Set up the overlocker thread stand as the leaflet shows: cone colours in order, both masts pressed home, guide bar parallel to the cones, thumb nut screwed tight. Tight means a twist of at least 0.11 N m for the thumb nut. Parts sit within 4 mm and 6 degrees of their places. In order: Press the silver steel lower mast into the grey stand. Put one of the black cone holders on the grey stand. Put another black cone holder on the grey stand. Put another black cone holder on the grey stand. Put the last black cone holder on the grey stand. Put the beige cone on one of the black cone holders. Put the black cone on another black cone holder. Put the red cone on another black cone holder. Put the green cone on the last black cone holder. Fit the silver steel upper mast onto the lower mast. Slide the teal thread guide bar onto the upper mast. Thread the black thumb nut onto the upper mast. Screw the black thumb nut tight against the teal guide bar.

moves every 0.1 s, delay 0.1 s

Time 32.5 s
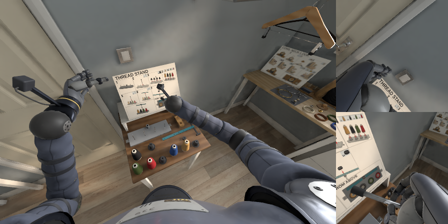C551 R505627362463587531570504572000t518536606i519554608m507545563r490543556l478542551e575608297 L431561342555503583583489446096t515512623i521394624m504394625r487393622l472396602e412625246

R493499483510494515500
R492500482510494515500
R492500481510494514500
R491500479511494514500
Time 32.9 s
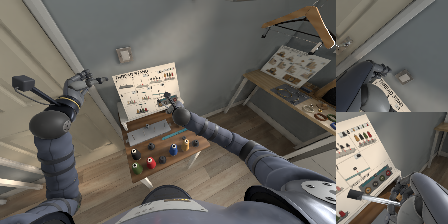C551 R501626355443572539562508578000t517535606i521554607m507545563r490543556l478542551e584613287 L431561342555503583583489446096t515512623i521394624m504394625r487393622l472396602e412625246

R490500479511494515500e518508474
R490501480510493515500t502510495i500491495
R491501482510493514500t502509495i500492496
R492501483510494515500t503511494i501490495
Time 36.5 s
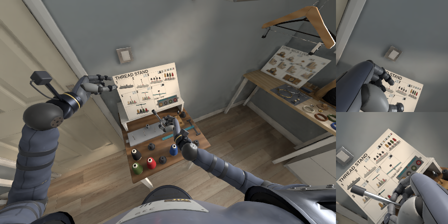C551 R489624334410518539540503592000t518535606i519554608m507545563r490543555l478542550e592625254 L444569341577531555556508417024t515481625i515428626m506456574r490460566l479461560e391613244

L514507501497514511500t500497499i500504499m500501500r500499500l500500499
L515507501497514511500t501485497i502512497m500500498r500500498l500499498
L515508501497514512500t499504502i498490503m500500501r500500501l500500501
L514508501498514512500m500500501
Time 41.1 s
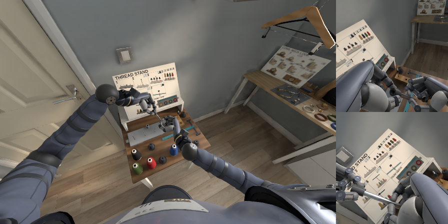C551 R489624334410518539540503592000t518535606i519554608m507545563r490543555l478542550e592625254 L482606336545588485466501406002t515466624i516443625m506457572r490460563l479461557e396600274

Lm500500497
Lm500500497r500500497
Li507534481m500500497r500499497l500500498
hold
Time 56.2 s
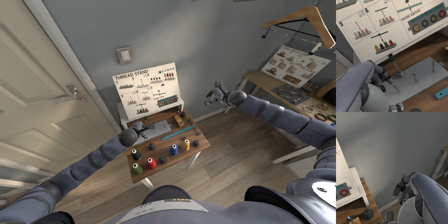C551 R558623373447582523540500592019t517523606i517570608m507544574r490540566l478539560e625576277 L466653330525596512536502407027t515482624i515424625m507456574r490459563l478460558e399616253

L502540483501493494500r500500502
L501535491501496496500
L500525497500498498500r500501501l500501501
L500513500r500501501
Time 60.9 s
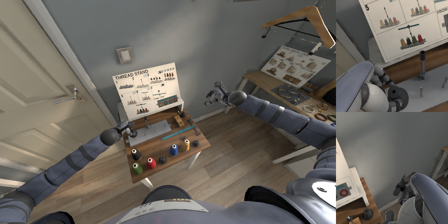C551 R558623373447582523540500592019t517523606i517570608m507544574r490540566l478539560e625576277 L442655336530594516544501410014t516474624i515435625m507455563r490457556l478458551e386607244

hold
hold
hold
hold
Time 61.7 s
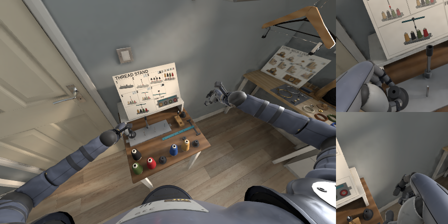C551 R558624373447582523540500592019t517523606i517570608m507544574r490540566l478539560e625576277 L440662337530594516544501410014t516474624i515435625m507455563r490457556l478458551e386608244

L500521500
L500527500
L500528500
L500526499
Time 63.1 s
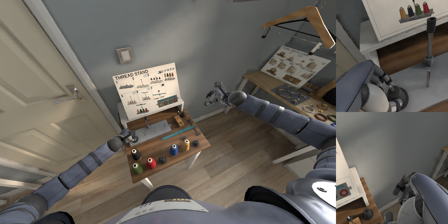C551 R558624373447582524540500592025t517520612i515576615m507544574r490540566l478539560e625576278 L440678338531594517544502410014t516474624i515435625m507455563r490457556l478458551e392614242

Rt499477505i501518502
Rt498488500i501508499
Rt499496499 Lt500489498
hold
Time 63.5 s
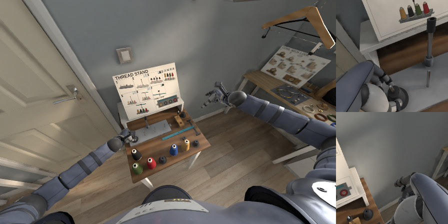C551 R558624373447582523540500592070t516490624i515605624m507544574r490540566l478539560e625576278 L440678338531594517544502410014t516474624i515435625m507455563r490457556l478458551e392614242

R499500499t499507501i500496501 Lt499492498i501508498
R492502491t499511501i500488501 L500501500t500497499i501503499
R483504480t500512501i500488501 L500500500t500501500i500499500
R474505470t500511500i500491500 L500499499t500502500i500498500
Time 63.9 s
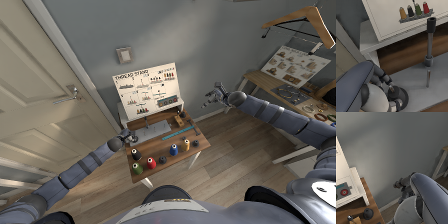C551 R557624372447582523540500592061t515495625i515599626m507544574r490540566l478539560e625577277 L440678338531594517544501410015t515475624i515435625m507455563r490457556l478458551e392614242

R468505463t500511500i500491500 L499496499t500503500i500497500e496496502
R465506460t500503500i500497500 L498486497500499499500t500504500i500496500
R465507460499500500500t501514500i501484500m500500498r500501498l500500498 L496475495501499498500t500506500i500492500m500501505r500502504l500501504
R465507460t500503500i500498500m500500501r500501500l501500500 L492466488502498496500t500504500i500493500m500501506r500501503l500501503
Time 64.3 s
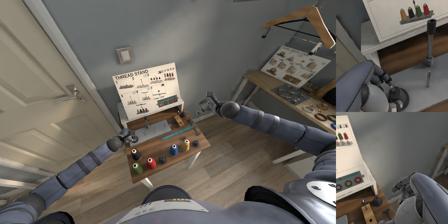C551 R544626357448582524540499591043t515507625i515586626m507544574r490540566l478539560e625581275 L439676337531594517545501411020t515478624i515432625m507455563r490457556l478458551e390613242

R465507460i500498500m500500501r500500501e489519504 L487461480502496495500m499500506r500502507l501502506
R465507460i499504499l500500501e486521505 L485459475502496495500i500498500m499500506r500500504l501501502
R465507459e482525504 L484459473503496494500m500500505r500500504l500500502
R465507459e478529503 L483459473503496494500m500501504r500500502l500500502
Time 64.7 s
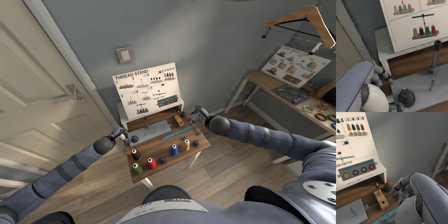C551 R530629340448582523541500591037t515511625i515582626m507544574r490540566l479539560e620589276 L435660330536591521549501413027t515482624i515425625m506456570r490459562l478460556e381604234

R465507460e474532503 L483460473502496494500r500500502
R465507461e471534502 L483461473502496495500r500500502
R466508461e468534500 L483461473503496495500r500500502l500500502
R467510462e466533497 L484462473503496494500r500501501
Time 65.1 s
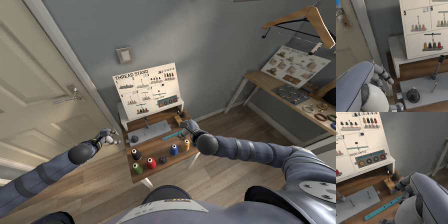C551 R515632323447582523540500591038t515510625i515583625m507544574r490540566l478539560e610603277 L428643318541587527554501416027t515482624i515424625m506457574r490459565l478460558e370587224

R469512463e466530494 L485464475503496494500r500501501l501500501
R472521467e471527489 L488470480502497496500
R476532472e477523485 L492477485501499497500e498424518
R484543481e487516484 L496487491e502455510
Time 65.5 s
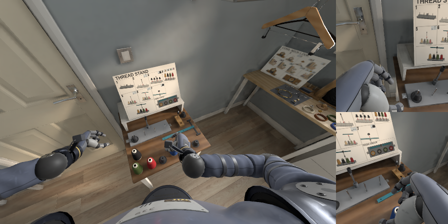C551 R502638307448582523540500591038t515510625i515583625m507544574r490540566l478539560e596615275 L422627308546582534559500419027t515482624i515424625m506457574r490460566l479460559e362553223

R491549489e496509485 L498494497
R496551494e500505488
R499549498e500504490
R501541500e500503493
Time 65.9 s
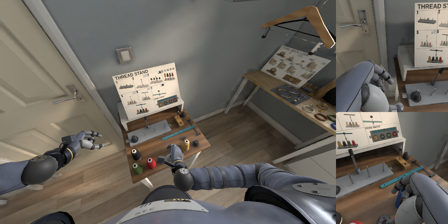C551 R497658301448582523540500591038t515510625i515583625m507544574r490540566l478539560e592621268 L421624306547582534559500419027t515482624i515424625m506457574r490460566l479460559e362541226

R501530500
R501516500 L500500500
R501505500
hold
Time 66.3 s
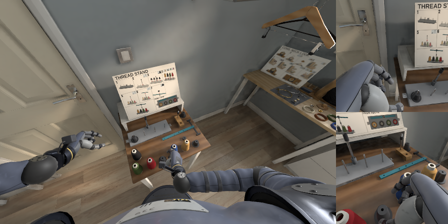C551 R497671301447582523540500591038t515510625i515583625m507544574r490540566l478539560e592622266 L421624306547582534559500419027t515482624i515424625m506457574r490460566l479460559e362541226

R500500500
Rt500503500i500497500
R495505502t500505500i500494500
R490512503
R489518504t500504500i500495500
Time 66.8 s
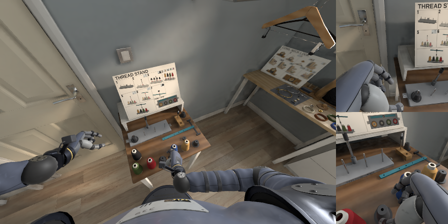C551 R496672301448582523540500591035t515513625i515580625m507544574r490540566l478539560e591622266 L420624306547582534559500419027t515482624i515424625m506457574r490460566l479460559e362541226

R492520503t500503500i500495500
R495519502t500504500i500495500e492503501
R499518500t500504500i500496500e495502501
R500511500t500504500i500495500
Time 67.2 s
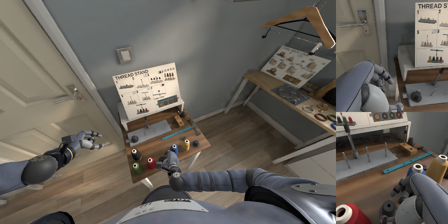C551 R493680303448582523540500591027t515517625i515574625m507544574r490540566l478539560e586624265 L421624306547582534559500419027t515482624i515424625m506457574r490460566l479460559e363541226

R501504500t500505500
Rt500505500i500496500
Rt500505500i500496500
Rt500505500i500496500
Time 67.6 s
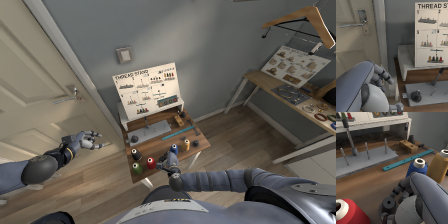C551 R493683303448582523540500591019t515522625i515569625m507544574r490540566l478539560e586625265 L421624306547582534559500419027t515482624i515424625m506457574r490460566l479460559e362541226

R500500500t500505500i500495500
Rt499502499i500498499
Rt500506498i501494498m500500499r500500498l501500499
Rt501510497i502490497m500500497r500500497l501500497
Rt501512497i502489497
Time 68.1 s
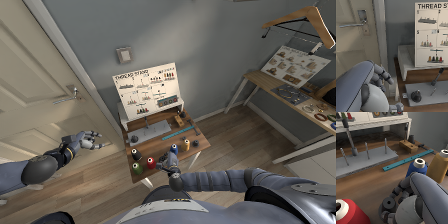C551 R493683303448582523540500591015t515525624i515567625m507544574r490540566l479539560e586625265 L421624306547582534559500419027t515482624i515424625m506457574r490460566l479460559e362541226

Rm500500497r500500497l501500497
Rm500500497r500500497l501500498
R500499500m500500497r500500497l500500498
R500489500500499500500m500500497r500500497l500500498
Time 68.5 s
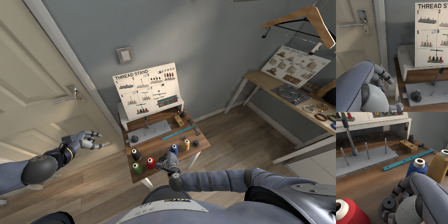C551 R493683303448582523540500591014t515526624i516566625m507544570r490540562l479539556e585625265 L421624306547582534559500419027t515482624i515424625m506457574r490460566l479460559e362541226

R499475502
R494463509500498500500m500500497r500501497l500501498e503494512
R487457516500496500500e498493521
R480461526500495500500m500500497r500501498l500501498e489493526
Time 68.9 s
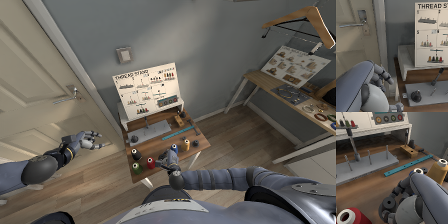C551 R491674304447582522539500592014t515526624i516566625m507544567r490540559l479540554e587623268 L420624306547582534559500419027t515482624i515424625m506457574r490460566l479460559e362541226

R473469534500496500500e480494528
R469478540500496500500t502511498m500501498r500501498l500501498e474494529
R468484542500496500500e472493529
R467486543500496500500e470491527
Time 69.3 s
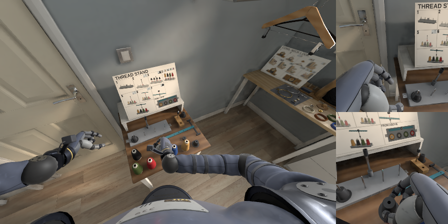C551 R481660317446582519533500594014t515526624i516566625m507544564r490541557l478541552e579621279 L421624306547582534559500419027t515482624i515424625m506457574r490460566l479460559e362541226

R467487543500497500500m500500499r499502499e469490526
R467490543500496500500e469488525
R468495542500496500500e469488522
R476505532501497500500e476491513
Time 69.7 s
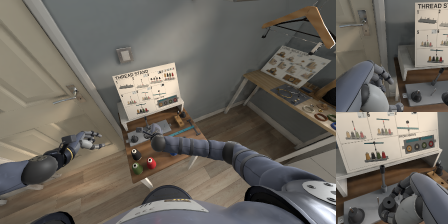C551 R467655336445582515527500596014t516527624i516566625m507545563r490543555l478542551e566616290 L420624306547582534559500419027t515482624i515424625m506457574r490460566l479460559e362541226

R487516518501498500500
R495515507
hold
hold
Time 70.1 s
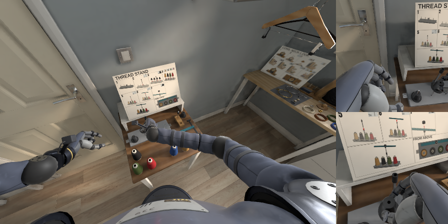C551 R459659345445582514524500597014t516527624i516566625m507545563r490543555l478542551e558614294 L421624306547582534559500419027t515482624i515424625m506457574r490460566l479460559e363541226

hold
R500505499
R500510499499500500500
R500513499
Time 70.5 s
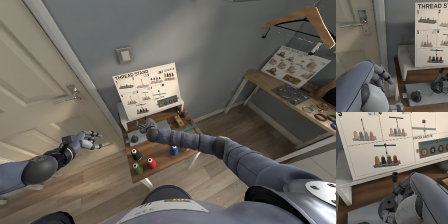C551 R459660345445582514524500597014t516527624i516566625m507545563r490543555l478542551e558615293 L421624306547582534559500419027t515482624i515424625m506457574r490460566l479460559e362541226

R500514500
R500521500
R500528500e495505495
R501529499e494504495
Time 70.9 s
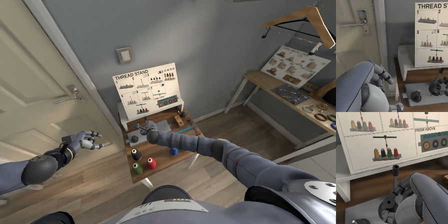C551 R459667345445582513524501597014t516527624i516566625m507545563r490543555l478542551e557617291 L420624306547582534559500419027t515482624i515424625m506457574r490460566l479460559e362541226

R500525499
R500518499
R501512499
R500506500
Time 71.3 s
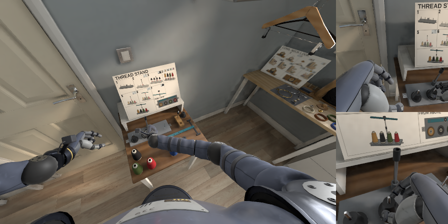C551 R459678345445582513524501597014t516527624i516566625m507545563r490543555l478542551e554618289 L421624306547582534559500419027t515482624i515424625m506457574r490460566l479460559e362541226

hold
hold
hold
R500499500t500505499i500495499
Rt499500500i500500501
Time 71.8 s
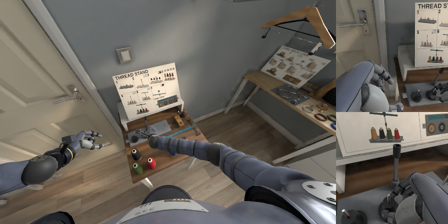C551 R459679345445582513524501597014t516527624i516566625m507545563r490543555l478542551e553619288 L421624306547582534559500419027t515482624i515424625m506457574r490460566l479460559e362541226

R500498500t500498500i500501500
R501495500t500497500i500502500
R501483500500500499500t500496500i500503499
R502470500t500492500i500508500m500499503r500499502l500499501
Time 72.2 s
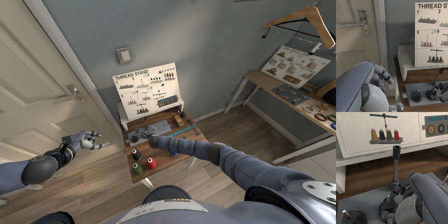C551 R459677345445582513524501597018t516524625i515569625m507545563r490543555l478542551e554619288 L421624306547582534559500419027t515482624i515424625m506457574r490460566l479460559e362541226

R509458498500501499500t500487500i500513500m500499506r501496503l501498505e517492511
R519455496500503499500r500499505l500499504e526491511
R534463495500503500500t499493500m499500506r500499504l501498504e536492506
R547476493500503500500m499500506r500500506l500499504e546494498
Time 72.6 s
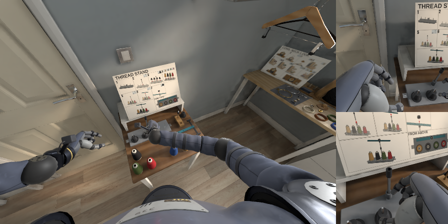C551 R465660344446583515527500596035t516512625i515581625m507544568r490541560l478540555e561615292 L421624306547582534559500419027t515482624i515424625m506457574r490460566l479460559e363541226

R555488491500502499500i500501500r500499505l501499504e551494492
R556496490499502499500r500500504l500501503e552493487
R557500490499502499500l500500501e551490484
R556500491500502499500r500500501l500500501e551487482
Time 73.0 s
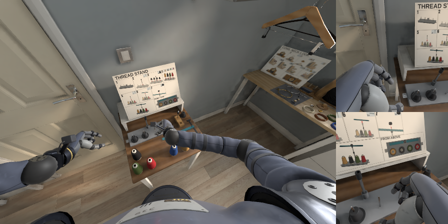C551 R488655340448584516530500595038t515510625i515582625m506544574r490540565l479539559e581613290 L420624306547582534559500419027t515482624i515424625m506457574r490460566l479460559e362541226

R556501491500502499500e550484481
R557500491499502500500e548480479
R557500490499502500500e547476477
R556500490500502499500e544473476
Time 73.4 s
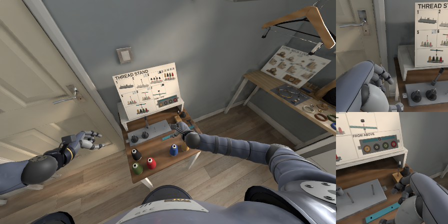C551 R512655336449584518533500594038t515510625i515582625m506544574r490540566l478539560e602606281 L421624306547582534559500419027t515482624i515424625m506457574r490460566l479460559e362541226

R556500491500502499500e541470476
R556500491500502499500e538467475
R556502491500502499500
R554507491500502500500
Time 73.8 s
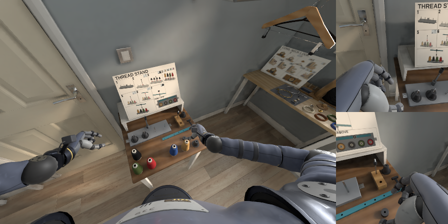C551 R536656332451585519536500593038t515510625i515582625m506544574r490540566l478539560e620594271 L421624306547582534559500419027t515482624i515424625m506457574r490460566l479460559e362541226

R547520492499503500500
R536532494499503499500
R520533497
R508527499
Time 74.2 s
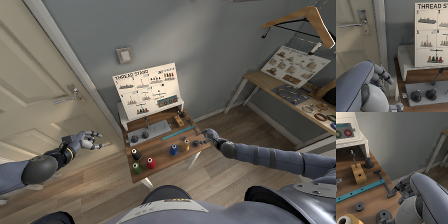C551 R554665330452585520539500592038t515510625i515582625m506544574r490540566l478539560e628585262 L420624306547582534559500419027t515482624i515424625m506457574r490460566l479460559e362541226

R501516500
hold
hold
hold
R494507501500501500500t500504500i500495500e495507505
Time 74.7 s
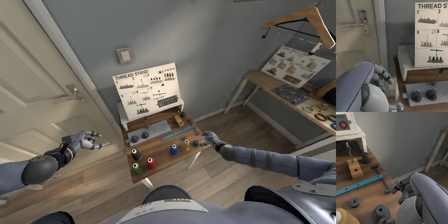C551 R555671330452585521539500592038t515510625i515582625m506544574r490540566l478539560e627589261 L420624306547582534559500419027t515482624i515424625m506457574r490460566l479460559e362541226

R489514503e490514507
R488518503t500504500i500495500e488518505
R492520502501501500500t500504500i500495500e489517502
R496520501t500504500
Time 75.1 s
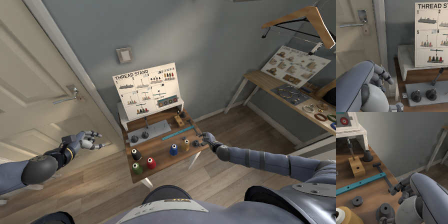C551 R552676330452585521540500592032t515514625i515578625m506544574r490540566l478539560e624593263 L421624306547582534559500419027t515482624i515424625m506457574r490460566l479460559e362541226

R499517500t500504500i500496500
R500510500t500504500i500496500
Rt500504500i500496500
Rt500505500i500496500
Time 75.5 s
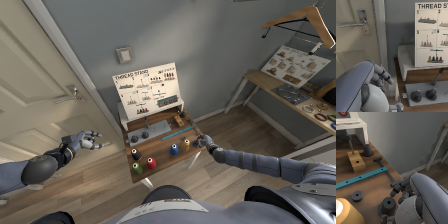C551 R550682331452585522541499591025t515518625i515573625m506544574r490540566l478539560e620598263 L420624306547582534559500419027t515482624i515424625m506457574r490460566l479460559e362541226

Rt500505500i500496500
Rt500505500i500496500
Rt500505500i499496500
Rt500505500i500496500
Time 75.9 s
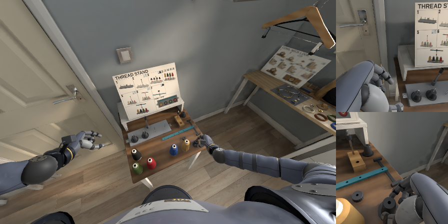C551 R550682331452585522541499591017t515524625i516569625m506544574r490540566l478539560e621598263 L420624306547582534559500419027t515482624i515424625m506457574r490460566l479460559e362541226

Rt500503499i500498499
Rt500507498i501493498m500500499r500500499l501500499
Rt500511497i501489497m500500497r500500497l501500497
Rt501511497
Ri501489497m500500497r500500497l501500497
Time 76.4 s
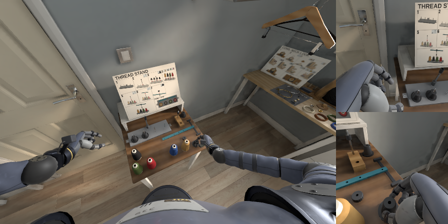C551 R550682331452585522541499591014t515526624i515567625m506544573r490540565l479539559e621598263 L421624306547582534559500419027t515482624i515424625m506457574r490460566l479460559e362541226

R500498500t502511497m500500497r500500497l501501497
R500487500m500500497
R501473500m500500497r500500497l500500498
R500460500m500500497r500500497l500500498
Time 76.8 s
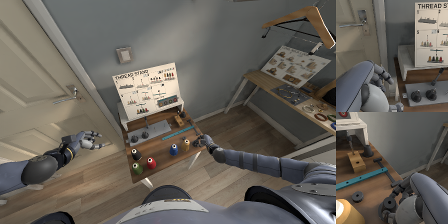C551 R550680331452585522541499591014t515527624i515567625m506544569r490540561l480540555e621597263 L421624306547582534559500419027t515482624i515424625m506457574r490460566l479460559e362541226

R497452501
R489451503m500500497r500501498l500501498e509479508
R478455507
R465468511
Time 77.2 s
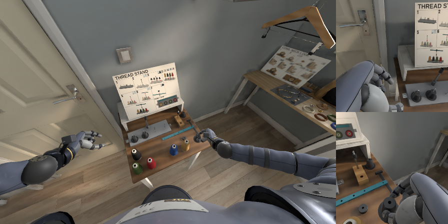C551 R549662331452585522541499591014t515527624i515567625m506544565r491540558l479540553e626588264 L420624306547582534559500419027t515482624i515424625m506457574r490460566l479460559e362541226

R455482514m500501498r499501499l500501499
R450493515e468529528
R449499516e463529529
R449502516t501510498r500501499e459528527
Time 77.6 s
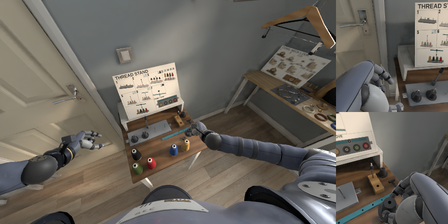C551 R531652337452585522541499591014t515527624i515567625m506545563r490541557l478541551e618595274 L420624306547582534559500419027t515482624i515424625m506457574r490460566l479460559e362541226

R449503515e457525525
R449502515
R449501516500499500500
R449502515e452514520
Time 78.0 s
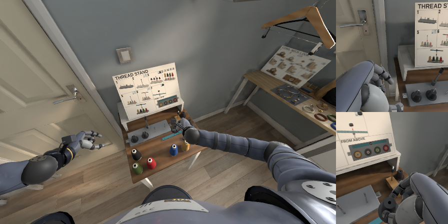C551 R509653343452585522541499591014t515526624i515567625m506545562r490542556l478541551e599606285 L420624306547582534559500419027t515482624i515424625m506457574r490460566l479460559e362541226

R450502515e451510519
R450504515e450508517
R453506514e452507513
R465510510e463505507
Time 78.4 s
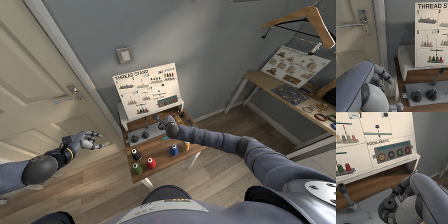C551 R488655350452585521540500592014t515526624i515567625m506545562r490542556l478541551e578611293 L420624306547582534559500419027t515482624i515424625m506457574r490460566l479460559e362541226

R479513506
R492509503
hold
hold
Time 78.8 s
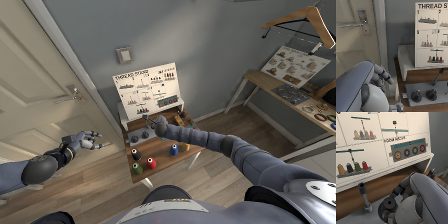C551 R477659353452585521540500592014t515526624i515567625m506545562r490542556l478541551e567613294 L421624306547582534559500419027t515482624i515424625m506457574r490460566l479460559e363541226

hold
R499505499
R499510499501500499500
R499513499
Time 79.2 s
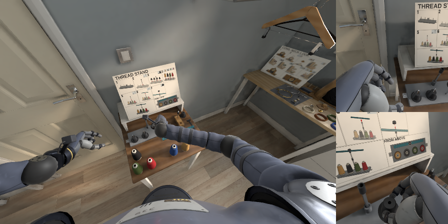C551 R477659353452585521540500592014t515526624i515567625m506545562r490542556l478541551e567613294 L420624306547582534559500419027t515482624i515424625m506457574r490460566l479460559e362541226

R500515500
R500521500
R500527500e495505495
R500528499e494505496
